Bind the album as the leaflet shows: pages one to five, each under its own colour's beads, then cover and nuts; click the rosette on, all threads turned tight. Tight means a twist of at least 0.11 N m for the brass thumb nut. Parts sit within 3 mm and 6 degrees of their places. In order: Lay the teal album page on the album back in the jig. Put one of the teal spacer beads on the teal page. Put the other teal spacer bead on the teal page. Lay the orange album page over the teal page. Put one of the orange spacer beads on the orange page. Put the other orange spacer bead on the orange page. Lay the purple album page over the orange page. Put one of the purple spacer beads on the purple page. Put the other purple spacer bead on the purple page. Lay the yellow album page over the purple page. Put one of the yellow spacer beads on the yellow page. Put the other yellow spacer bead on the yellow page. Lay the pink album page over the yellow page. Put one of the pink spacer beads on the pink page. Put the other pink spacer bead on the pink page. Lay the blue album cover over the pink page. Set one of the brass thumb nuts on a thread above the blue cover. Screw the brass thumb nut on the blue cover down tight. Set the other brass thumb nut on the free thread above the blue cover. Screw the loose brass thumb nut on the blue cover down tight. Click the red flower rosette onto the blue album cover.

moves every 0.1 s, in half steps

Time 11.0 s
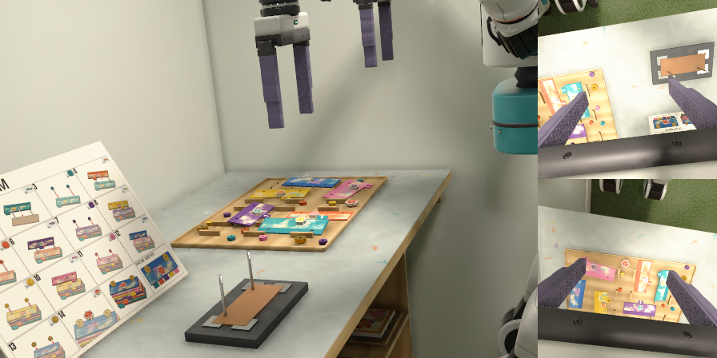C513 R556533628500600500460500408128e598478689 L504546544500600500460500408128e560477494

hold
B500500502
B500500507
B500500514
B500500522
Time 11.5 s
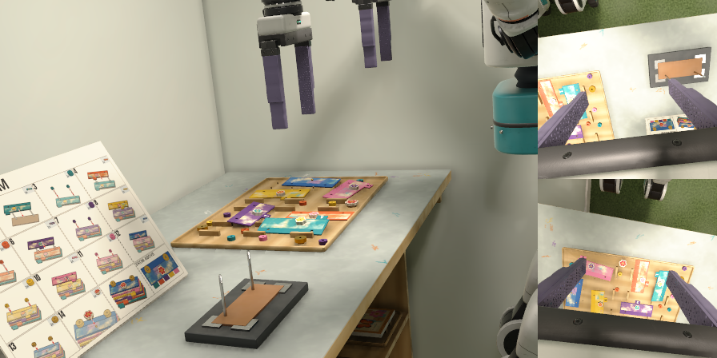C513 R555533626500600500463500407128e596478688 L506546540500600500463500407128e562477492

L500500498 B500500529
B500500535
R500500498 B500500541
B500500548
L502500498 B500500554
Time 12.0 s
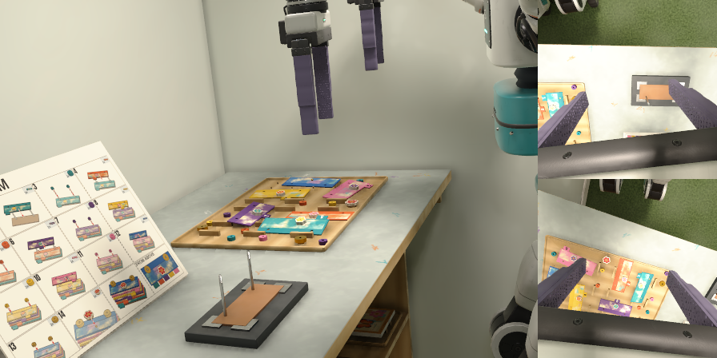C513 R550533612500600500478500402128e582478681 L516546519500600500478500402128e578477481

B500500559
B500500563
B500500567
B500500572
R500500498 L500500498 B500500575
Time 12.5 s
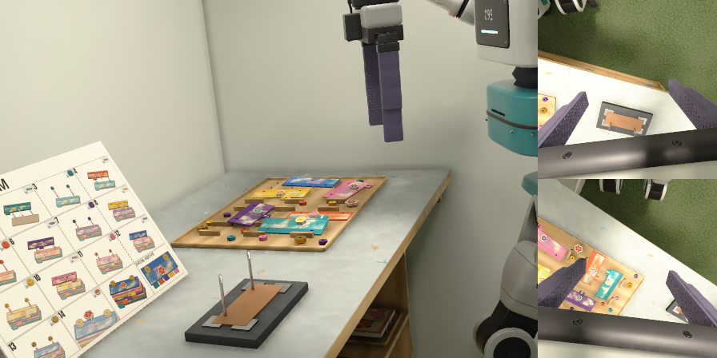C513 R548533588500600500503500400128e562478663 L539546489500600500504500400128e607477469

B500500578
B500500580
B500500581
B500500582
B500500583
